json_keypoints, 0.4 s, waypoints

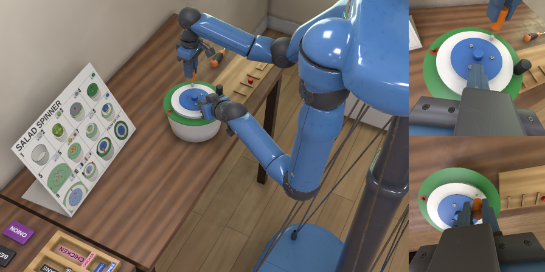R 619 -110 193, 0 0 -100, -1 -100 0, 20. L 531 -31 148, 75 -42 -51, -48 -87 0, 0. Base. Camera -127 1136 1458, 33 -59 -74, -87 -49 0
{"right": {"points": [619.3, -109.8, 313.5, 619.2, -89.8, 193.5, 618.9, -130.2, 193.5]}, "left": {"points": [440.4, 18.7, 209.6, 525.9, -40.0, 148.5, 535.6, -22.5, 148.5]}, "base": [0.0, 0.0, 0.000]}

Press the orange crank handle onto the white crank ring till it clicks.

{"right": {"points": [620.0, -112.6, 294.2, 619.6, -102.4, 174.2, 619.4, -122.7, 174.2]}, "left": {"points": [440.7, 18.4, 203.8, 525.0, -40.0, 140.5, 534.9, -22.1, 140.5]}, "base": [0.0, -0.1, 0.000]}
